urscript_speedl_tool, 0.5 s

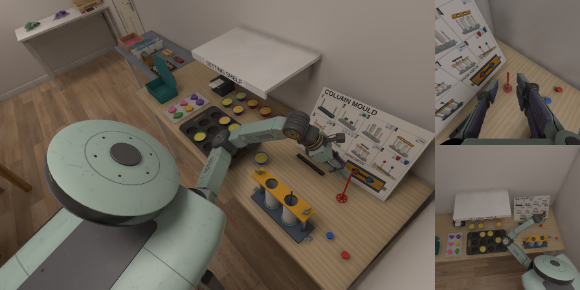R 300 733 499, 63 76 -16, -25 0 -97, 36. Base. Camera 1764, -13 73 67, 98 18 0

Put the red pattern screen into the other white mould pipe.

speedl(in_tool([-0.001, 0.001, 0.075, -0.01, 0.00, 0.01]), a=5)
rq_move(179)
set_base([0.000, 0.000, 0.000])
